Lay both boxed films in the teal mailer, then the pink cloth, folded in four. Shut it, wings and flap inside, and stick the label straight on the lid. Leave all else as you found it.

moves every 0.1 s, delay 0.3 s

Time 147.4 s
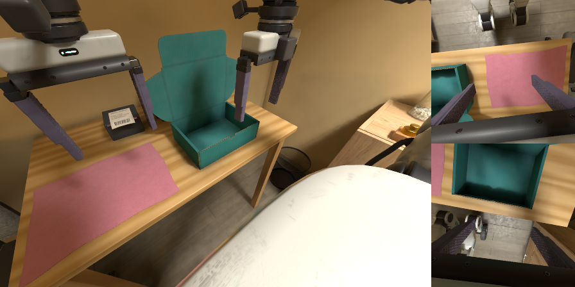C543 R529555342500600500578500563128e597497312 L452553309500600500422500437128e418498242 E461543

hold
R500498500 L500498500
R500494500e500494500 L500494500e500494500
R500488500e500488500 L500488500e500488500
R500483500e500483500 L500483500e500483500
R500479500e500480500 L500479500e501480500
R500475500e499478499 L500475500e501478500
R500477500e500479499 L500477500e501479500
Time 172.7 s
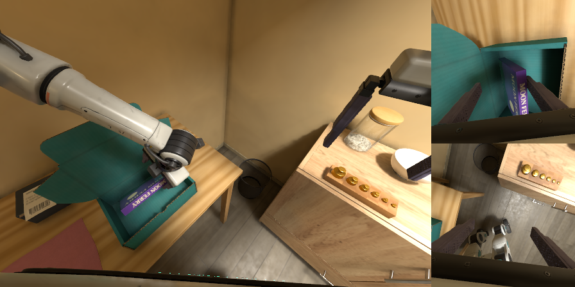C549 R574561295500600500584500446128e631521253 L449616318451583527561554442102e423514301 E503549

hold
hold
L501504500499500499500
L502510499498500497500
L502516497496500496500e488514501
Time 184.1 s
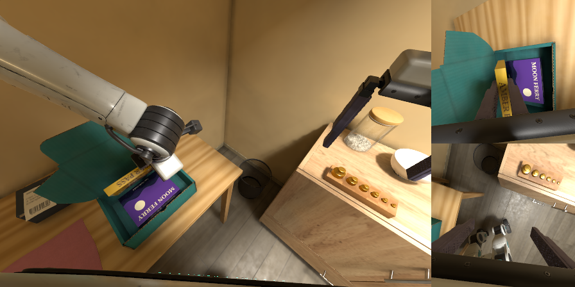C549 R574562295500600500584500446128e631521253 L452599316461584537561554442022e419498293 E503549

L498514502501500500540e497518506
L499507500501500500540e499509503
L500502499500500501540e500503502
L500499500500500501540
L500500500500500500540
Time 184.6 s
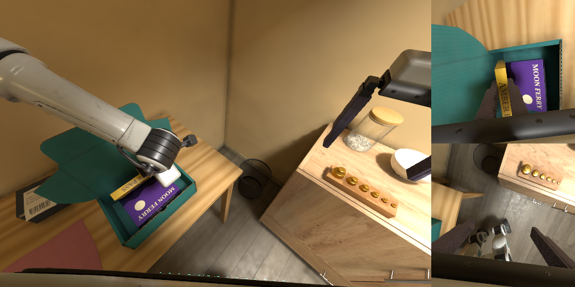C549 R574561295500600500584500446128e631521253 L449610318461584538561554443022e416509298 E503549

L500500500500500500540
L500500499500500500540
L500500500500500500540
L500500500500500500527
hold
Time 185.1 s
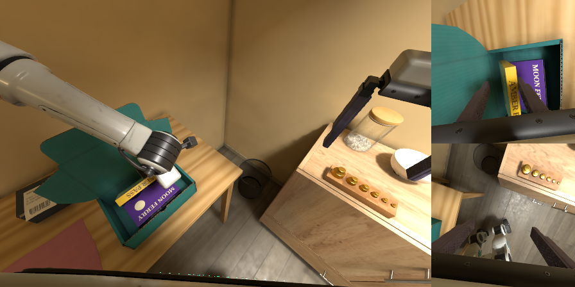C549 R574562295500600500584500446128e631521253 L449611318460584538561555443074e416509298 E503549

hold
L501504499499500499500
L502509499498500498500e493512502
L502515499497500497500e488519502
L502519498496500496500e490519502
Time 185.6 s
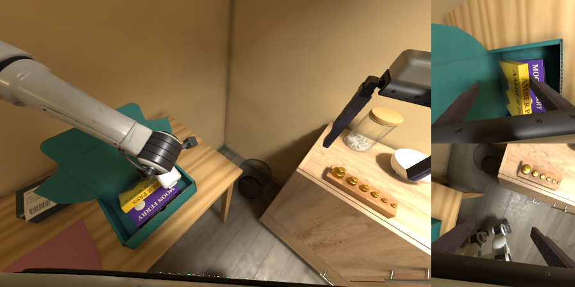C549 R574562295500600500584500446128e631521253 L449611318460584538561555443112e416510298 E503549

L502520497496500496500e490516501
L503520498497500496500e490519501
L502521498497500496500e488523500
L502520498497500496500e492519500
L502517498497501498500e497513501
